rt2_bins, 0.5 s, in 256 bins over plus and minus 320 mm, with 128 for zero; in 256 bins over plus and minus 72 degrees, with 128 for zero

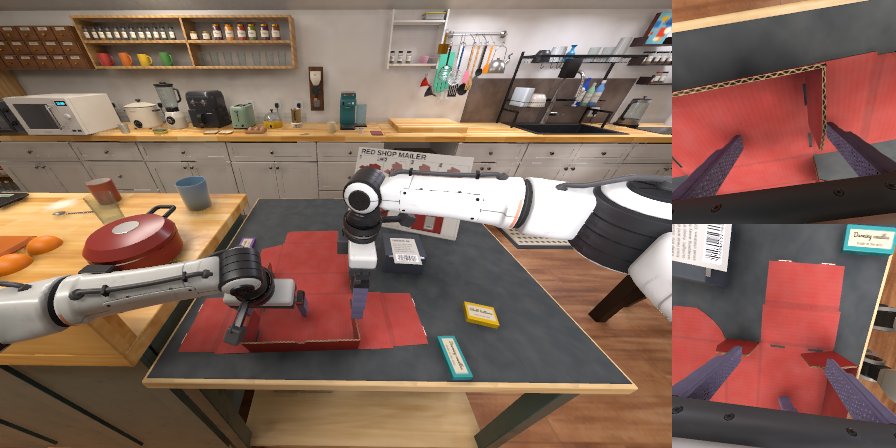R 510 -47 100, 8 1 -100, -100 2 -8, 127. L 500 147 18, 36 0 -93, 1 100 0, 127. Base. Head 0 34. Camera 155 0 518, 83 0 -56, 0 -100 0

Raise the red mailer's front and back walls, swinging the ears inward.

0 149 128 136 128 137 128 0 128 128 128 128 128 128 1 128 128 128 128 128
